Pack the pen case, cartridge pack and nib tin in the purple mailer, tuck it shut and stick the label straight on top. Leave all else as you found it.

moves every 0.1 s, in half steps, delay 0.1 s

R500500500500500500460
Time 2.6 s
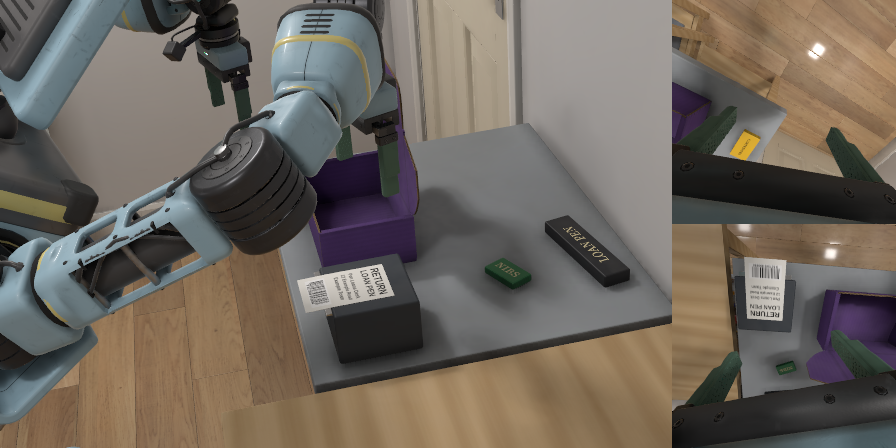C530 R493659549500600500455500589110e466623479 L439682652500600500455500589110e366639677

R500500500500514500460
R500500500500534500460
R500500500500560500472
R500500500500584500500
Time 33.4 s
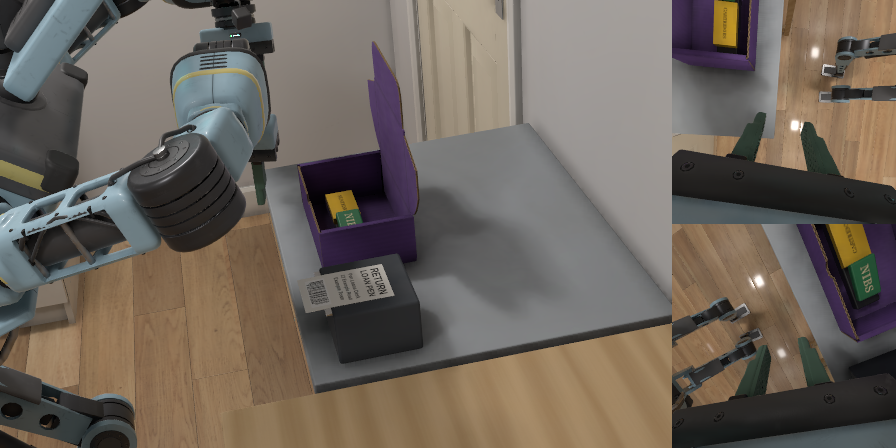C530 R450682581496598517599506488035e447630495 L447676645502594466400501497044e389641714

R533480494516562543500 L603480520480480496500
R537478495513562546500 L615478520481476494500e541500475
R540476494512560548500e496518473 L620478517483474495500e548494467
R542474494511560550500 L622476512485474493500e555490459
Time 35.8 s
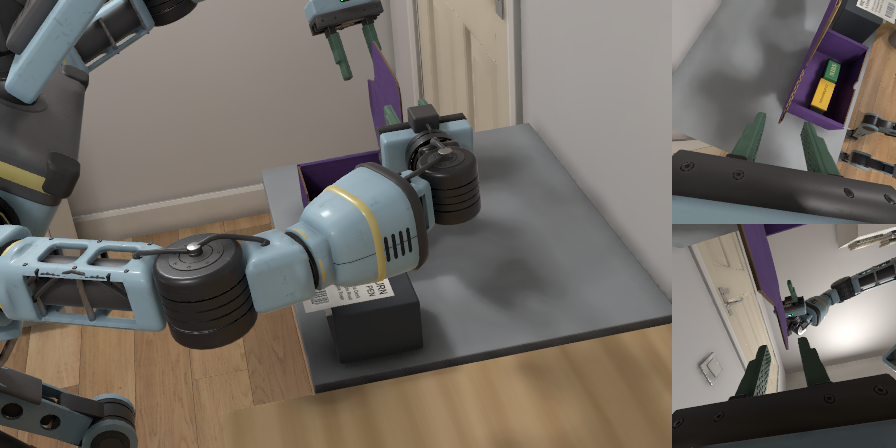C530 R507650576484500599401500484035e448654485 L494666644522583448407501464044e411641697

hold
hold
R499498508
R498496518
R497496529
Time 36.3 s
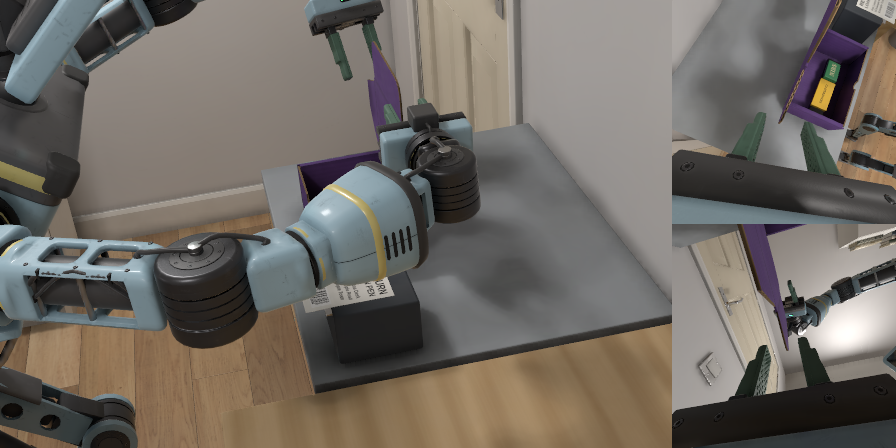C530 R507650577484500599401500484035e449654485 L494666644521583448407501464044e411641697

R494498534500500500485
R494500534
R495500528500500500482
R496500518
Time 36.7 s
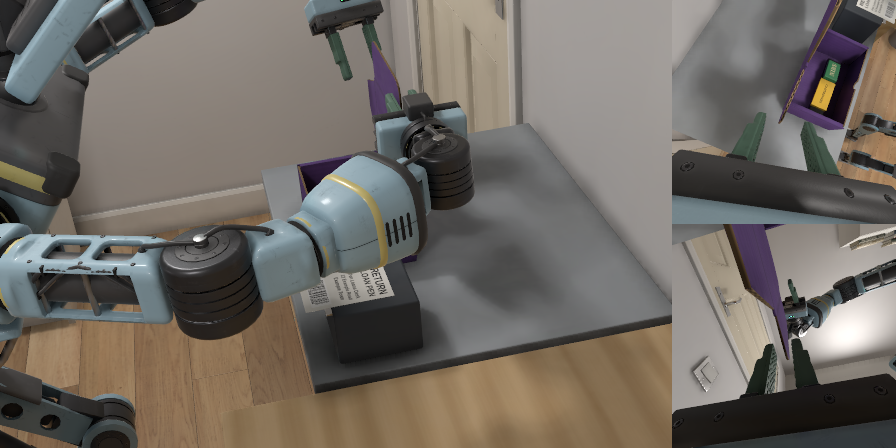C530 R506650584483500599401500483013e450654489 L494666644521583448407501464044e411641697

R499500510501500498500
R499500504503500490500
R496500499505500477500e501500498
R492500498508500454500
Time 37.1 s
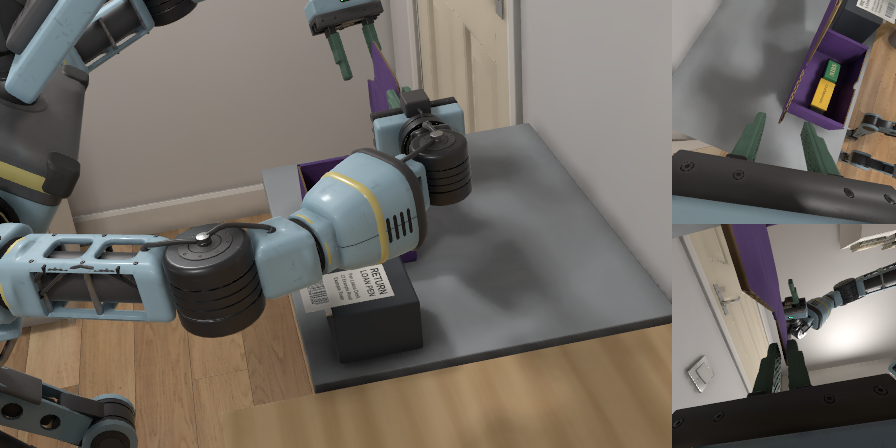C530 R506650586483500599402506483010e450654490 L494666644521583448407501464044e411641697

R488502498512500435500
R484506497515500421500
R478506495516500411500
R473510493517500407500
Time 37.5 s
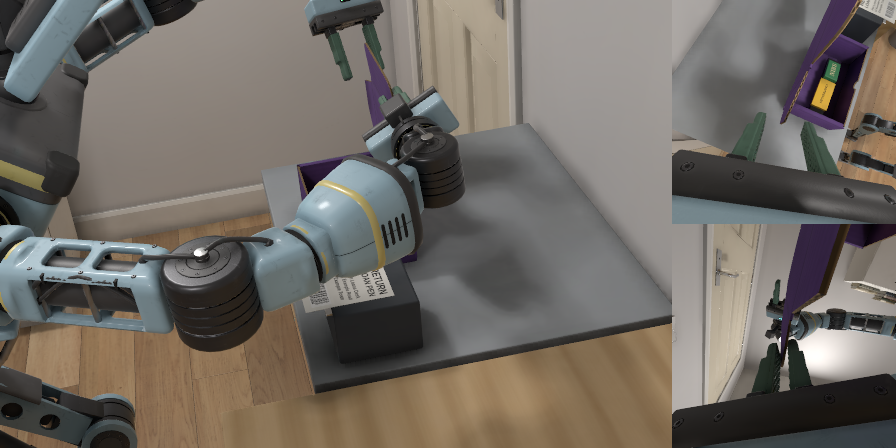C530 R503650585483500599417554486012e449657488 L494667644521583448407501464044e411640697

R471516493519500407500
R475522494519500407497e488532477
R478526495517502407500
R484530497516502409500
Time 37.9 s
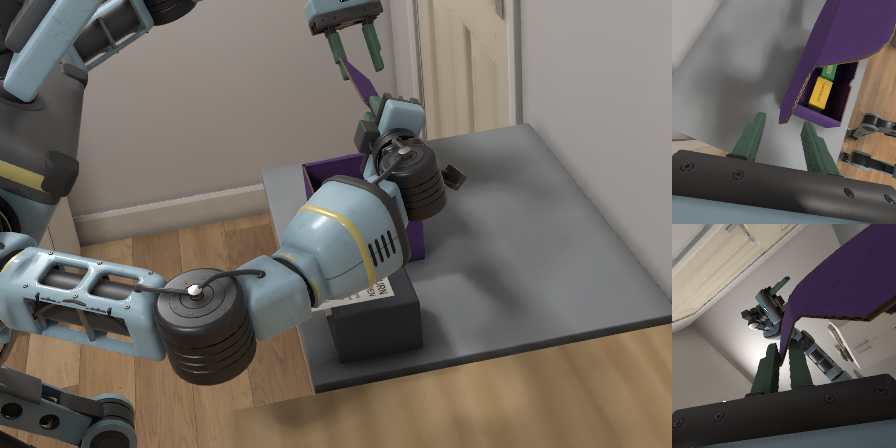C530 R497654584483500599472596496013e447664482 L494666644522583448407502464044e411640697

R490532497516500409500
R498532499516500409500
R502532501518500411500
R506532502516500417500
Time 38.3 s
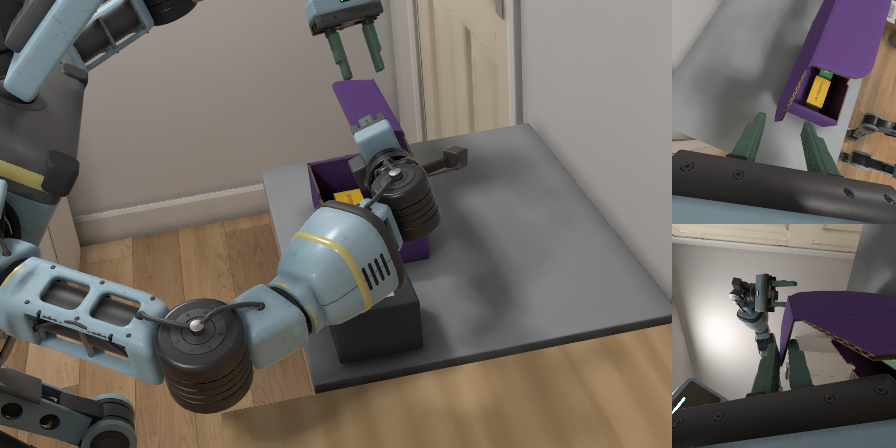C530 R495660584483500599538592506012e445673481 L494666644521583448407501464044e411640697

R510530503513500425500
R510522503511500445500e500518513
R506512502506500468510
R500500500498500508500
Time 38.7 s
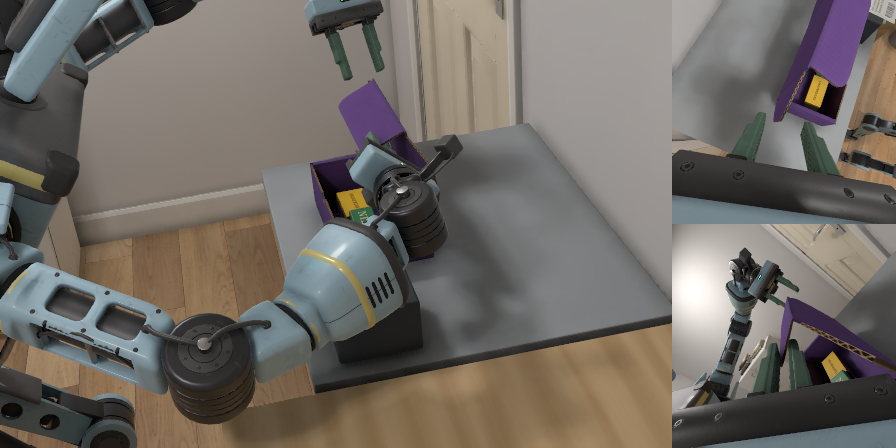C530 R497666584483500599575564513012e445680484 L494666644522583448407501464044e411640697

R494490498492500544500
R494484492485500573500
R499478485482500589500
R504476474482500589500
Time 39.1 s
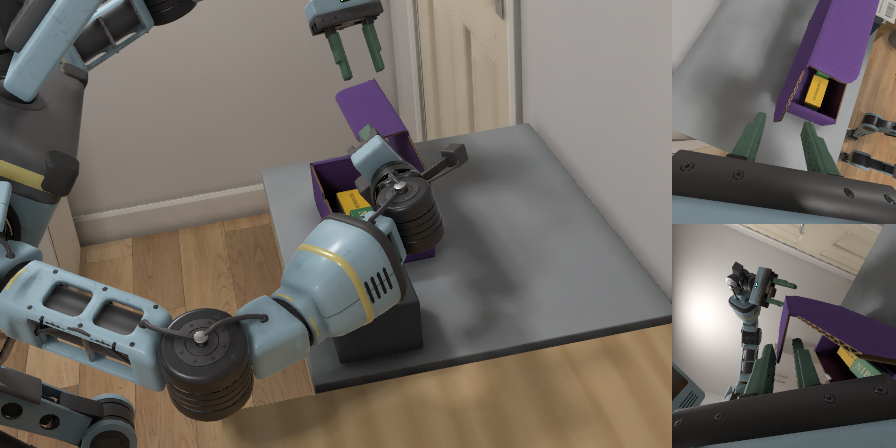C530 R496663583483500599547588508022e445677483 L494666644521583448407501464044e411640697

R506478466484498583500
R510480463487500574500
R509484465488500557522
R507492473488498524500
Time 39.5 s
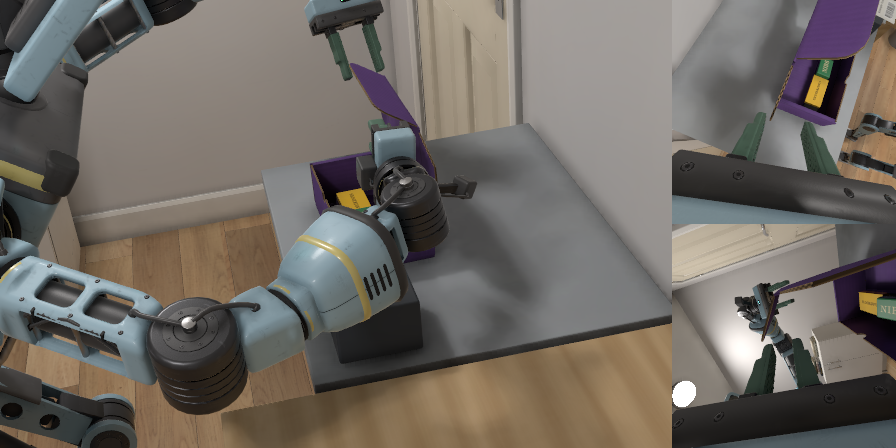C530 R497659576484500599490599499022e444670478 L494666644521583448407501464044e411640697

R504502480489496488500
R505508478484494457500e503470499
R507512471477490440500
R508510467476486431500
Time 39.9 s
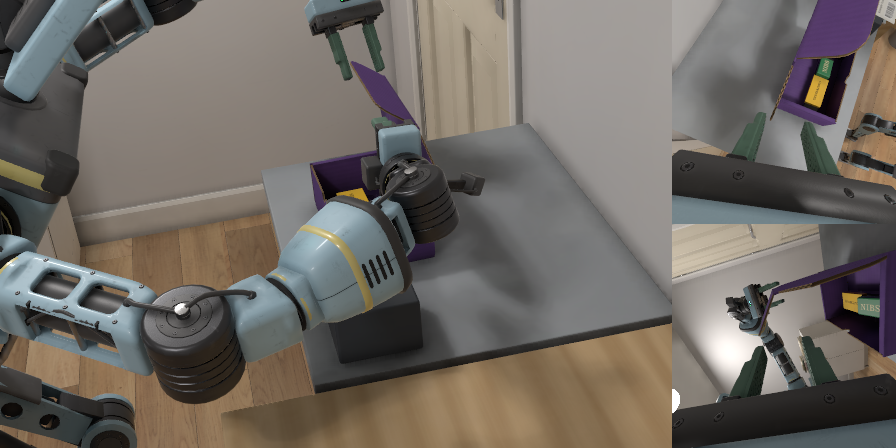C530 R498659571481513597504599487044e444665477 L494666644522583448407501464044e411640697

R512512468474484429500
R515510471474482431500
R517510474473478433500
R515510480473474435500
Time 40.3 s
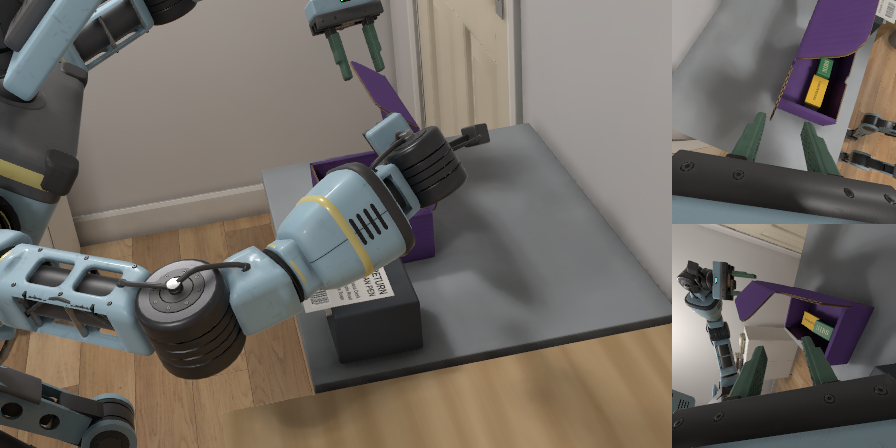C530 R501661564484542589554580473044e445658477 L494666644521583448407501464044e411640697

R517508486471472434500
R518508495470468436500e507460523
R519508500469466440500
R518510508468464442500
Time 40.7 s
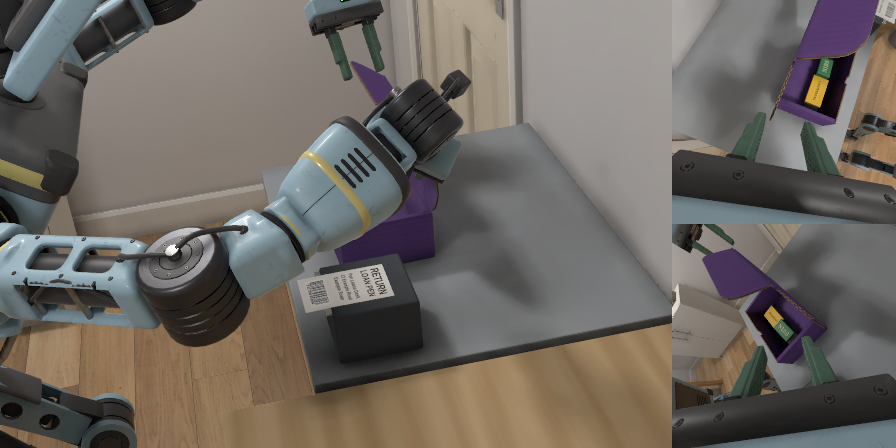C530 R505663561492567574589538476044e446650481 L494666644521583448407501464044e411640697

R519512512469466446500
R515508513475474459500
R510506509484482476500
R505502504493492489500
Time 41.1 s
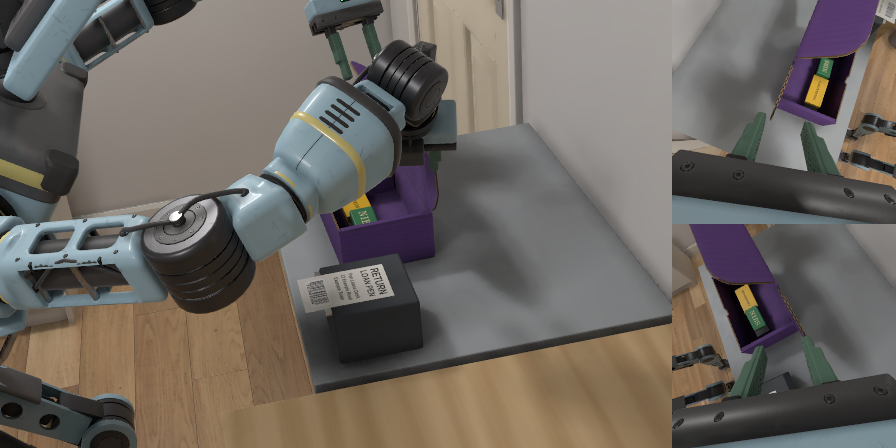C530 R508665564503582558600501493044e448644487 L494666644521583448407501464044e411640697

hold
R500500500
R500500500500500500500
hold
R506500502
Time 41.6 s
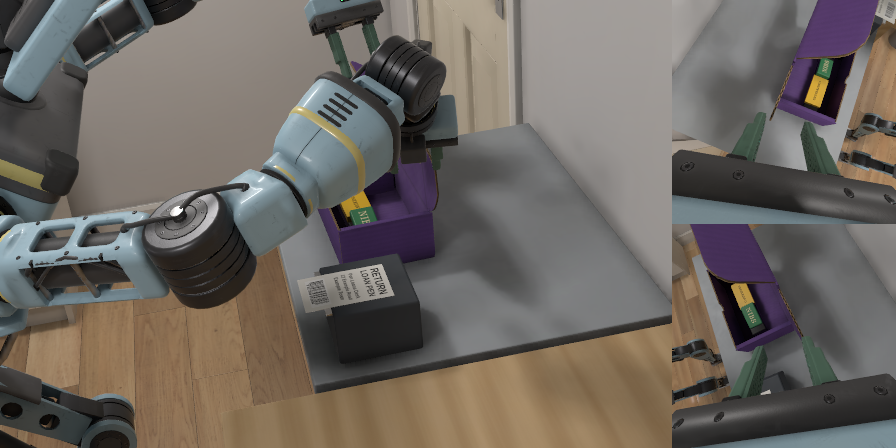C530 R509665564504583556600498496044e448644489 L494666644521583448407501464044e411640697

R514500502500498500500
R524500503500496500500
R530500505500496500500
R528500505
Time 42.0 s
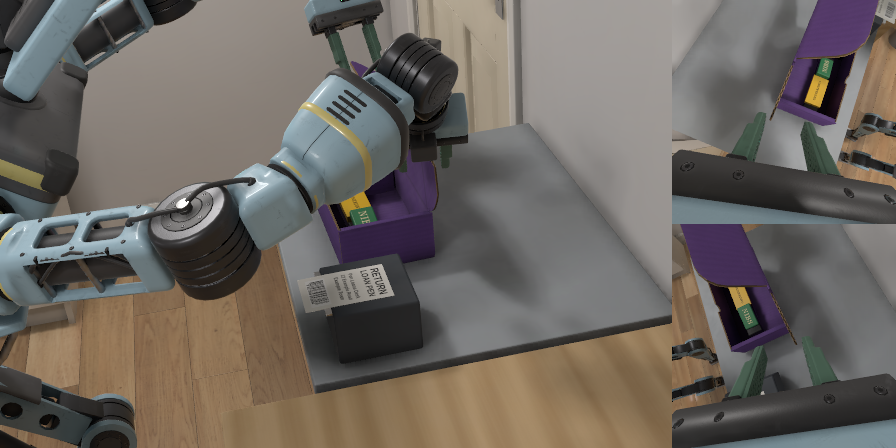C530 R513665564503583556600498498044e449643492 L494666644522583448407501464044e411640697

R518500502500498500500
R510500501
hold
hold
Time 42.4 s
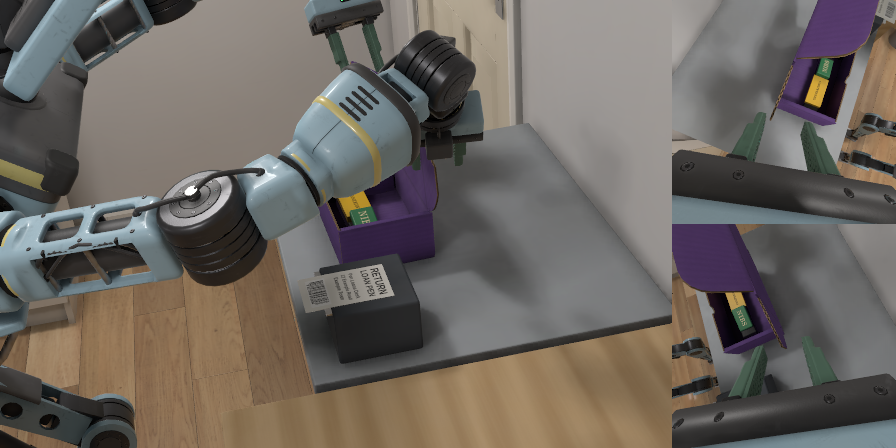C530 R516665565502583556600498499044e451643498 L494666644522583448407501464044e411640697

hold
R499508504501500498500 L521504500501496498500
R498516508501500496500 L537510501501492496500
R500526515 L533520494
R501530517501500498482 L519528487501498498482
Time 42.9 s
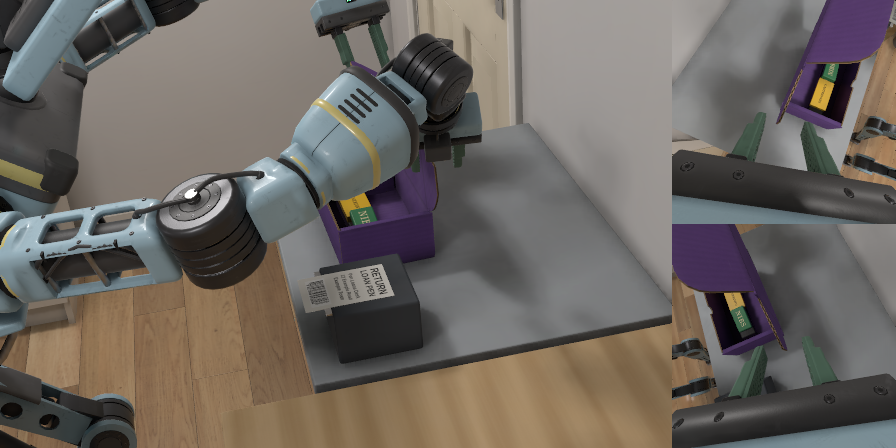C530 R516667566503582556600497499044e451644497 L498667644524582449408503461044e413640695

R498526518 L507528483
R496522513500500500466 L500520485500500500470
R491514508 L495512488
R489508503 L492508491
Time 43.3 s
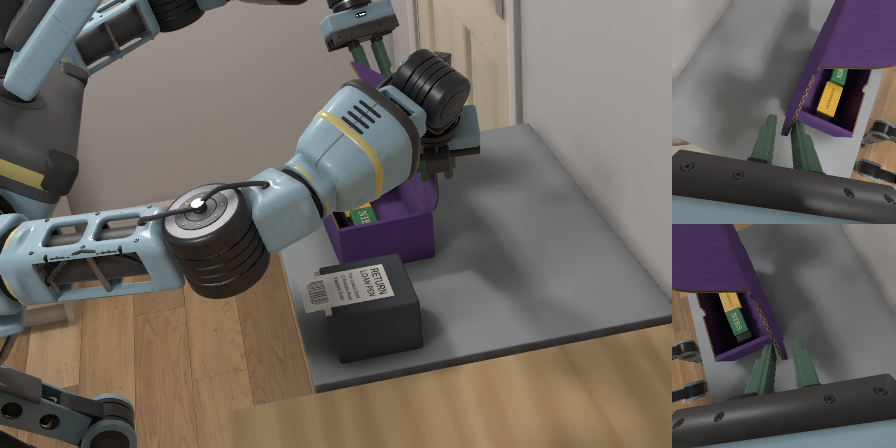C530 R516673569504582557600496499014e451647497 L500673641525582449408503461012e415643694

R491504501 L493506496
hold
R500500500
hold
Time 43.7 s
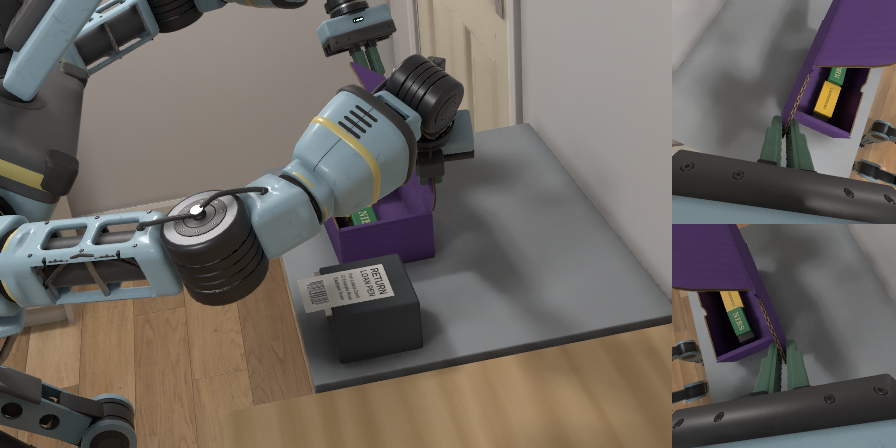C530 R514674570504582557600496499008e451648495 L499674640525582449408503461007e414643695

R498498499500500500497 L500500500500500500497
R496498501 L496500499
R492498498 L492502499
R492498498500504500500 L492500499500496500500
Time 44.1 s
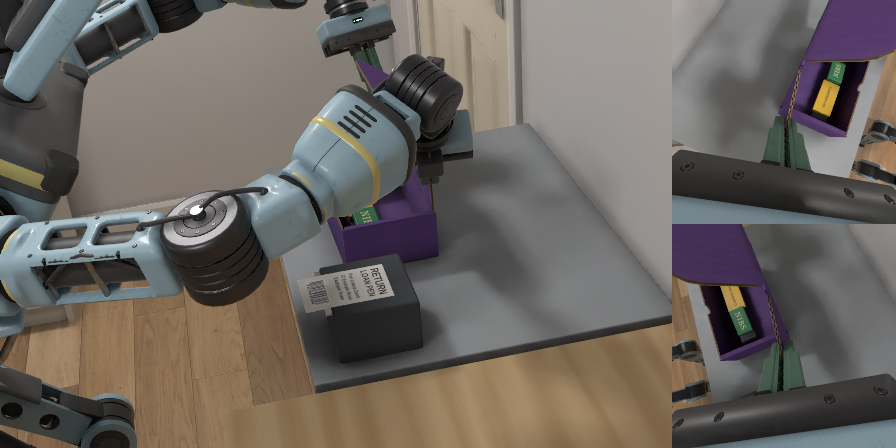C530 R513674570503582557600496499003e451648495 L499674640525582449408503461003e414643695

R494500498500510500500 L494500498500490500500
R494500500500518500500 L492502498500484500500
R489500501502524501500e488490471 L491502495500476500500e493498510
R487500502502530501500 L487502494498468499500e477486520
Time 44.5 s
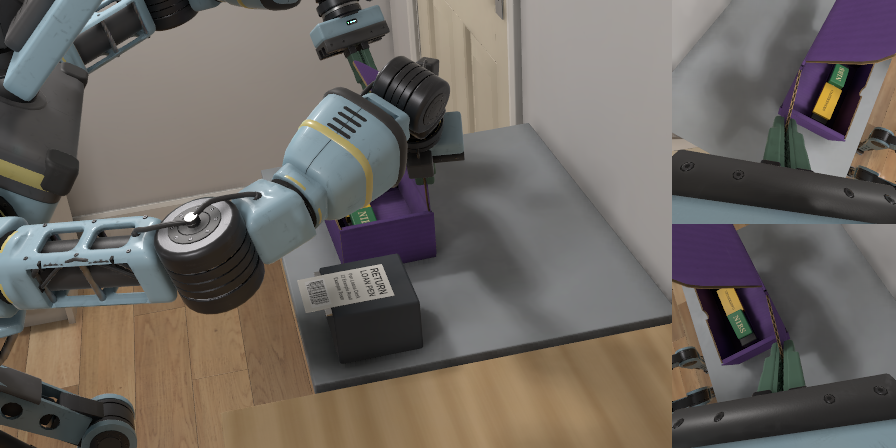C530 R512674570509582556599496490003e450647491 L497674639530582451412504453003e412643697

R486500504502536501500 L488502492498464499500e476476517
R486502504500538500500 L488502490498464499500
R486502504499536502500 L489504488500464500500
R486502506501536503500 L489504488499462502500
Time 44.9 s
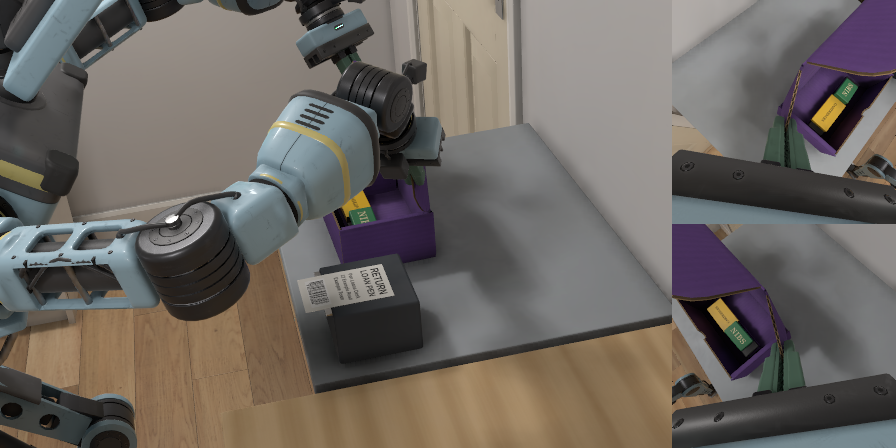C530 R509674570523582553593496465003e447644485 L495674637542581460427504431003e407639701

R487502508502538501500 L491504489497462501500
R487502508502538501500 L491504489497464501500
R487502508501538503500 L493504487499464502500
R489502509501536503500 L494504486499464502500
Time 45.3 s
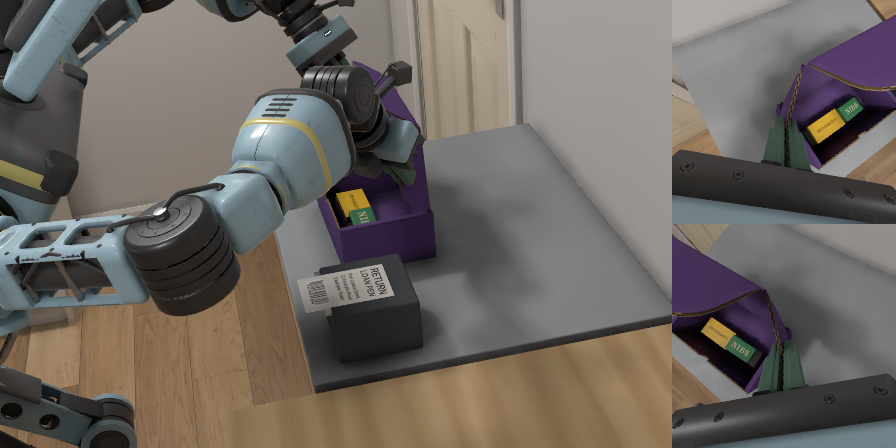C530 R506674572537581546580497440003e445641482 L492674635552581472449503414003e405635701

R490504512501536503500 L496504486497462501500e506470481
R490504512499536502500 L496504486497462501500e512474476
R490504512499538502500 L498506487499462502500e514478475
R491504514502538501500 L498506487499464502500e518478470
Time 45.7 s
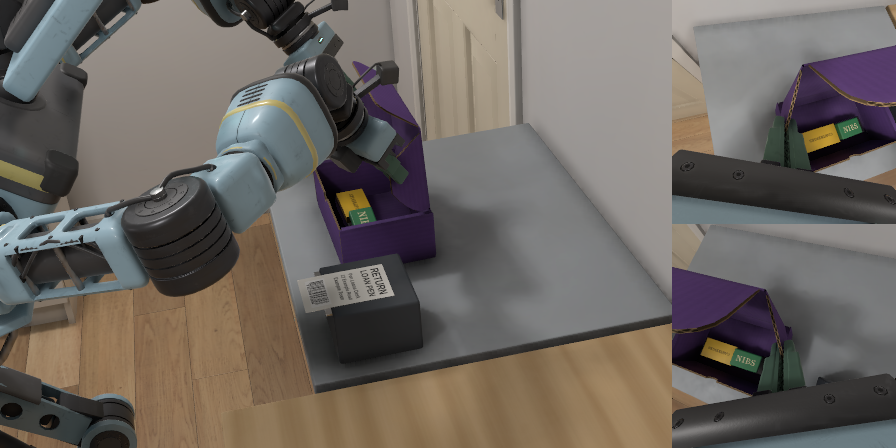C530 R503674574548581534561498421003e445637485 L491674632558580486474502403003e406630697

R494504513502536501500 L500506485499464502500
R495504515501536503500 L502506486497462501500
R495504515501536503500 L502506486497462501500e529496463
R496504513499532502500 L504506489499466502500e529506467
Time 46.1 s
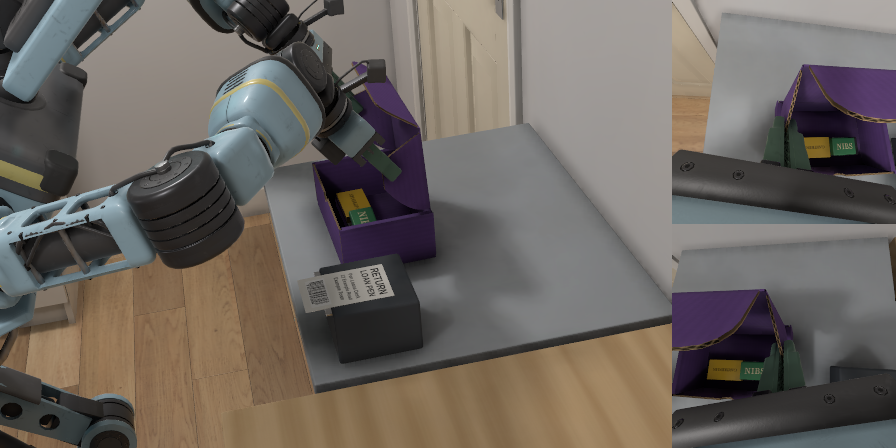C530 R502674577555581521536499407003e447633491 L491674628560580501502501400003e410625691

R498504512499526502500 L503506490499472502500e527506469
R499504508501518503500 L504506493499480502500
R501504504502512501500 L503506497499488502500
R497506501501506498500 L501508498501494498500
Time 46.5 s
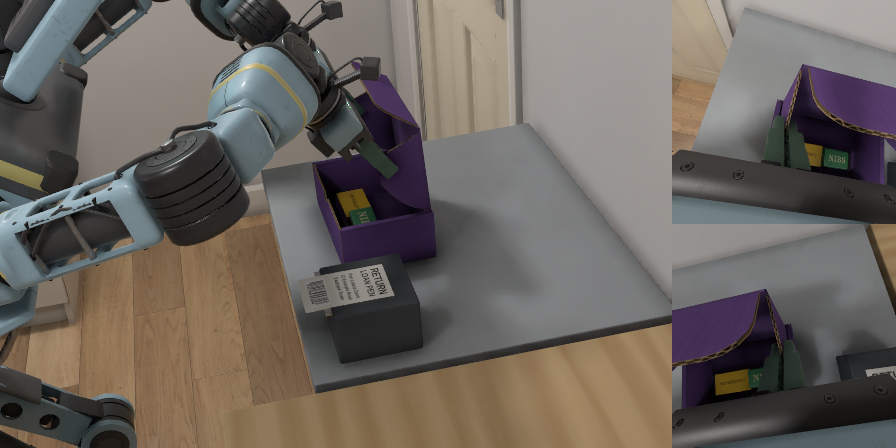C530 R501674579558581512520500402003e448631498 L491674626559580512519500402003e415625685

R496508501501502492500 L498510499502498494500
R492512498503500484500 L494514500502498486500
R489516496505500478500 L489518501505498478500
R485520495505500472500e497504482 L485520500507500471500
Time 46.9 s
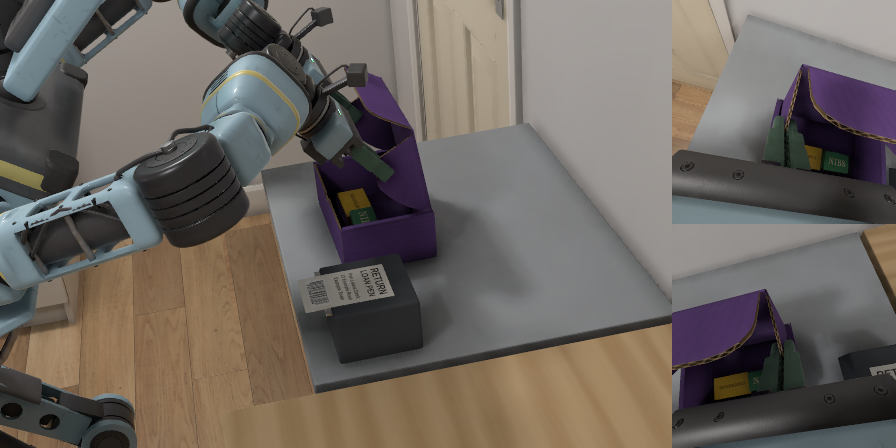C530 R499676579566574512518500402003e448631498 L489676626566574514521500402003e415625685

R483522495506500466500 L484524499508500467500
R483524495507500464500 L484524499508498467500
R485524495506500466500 L484524497506498466500
R487526496508500467500 L486526498507498464500e518522489
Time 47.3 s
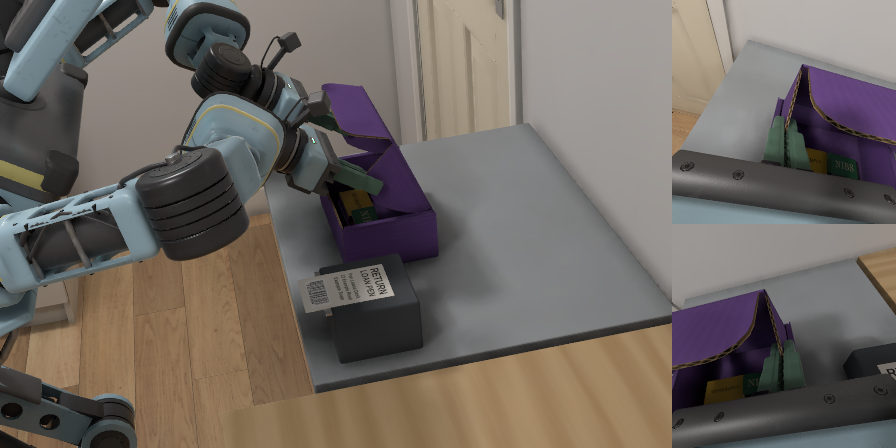C530 R496680578582555515518500402003e448633495 L486681625582555517521500402003e415628686

R487526496508500467500 L488526498509498465500e523522482
R489524496508500469500 L490524499508500469500e521522479
R492522499507500473500e511522518 L492522499507500473500e520516477
R493516502504500480500e504484535 L496514499504498482500e517512480
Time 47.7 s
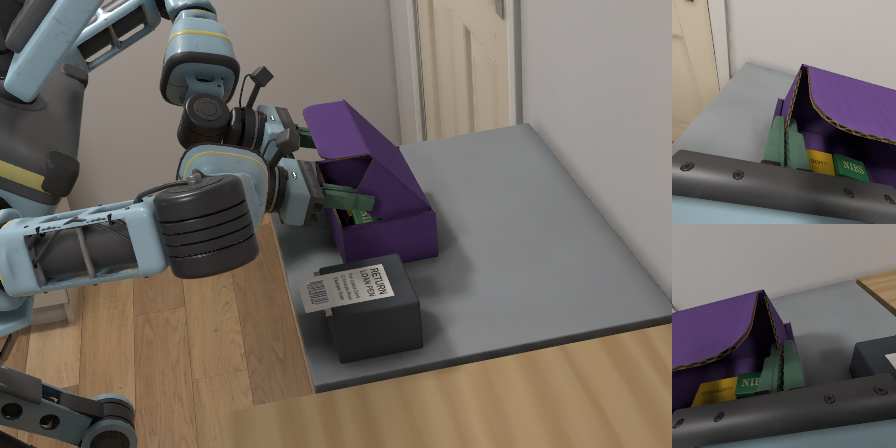C530 R493685578593532518519501402003e450641495 L483686625593531519520499402003e419633683

R496510499504500489500e496450541 L498508499502498488500e511506485
Re493460527 Le506506495
R499502497500502500500
R501502498
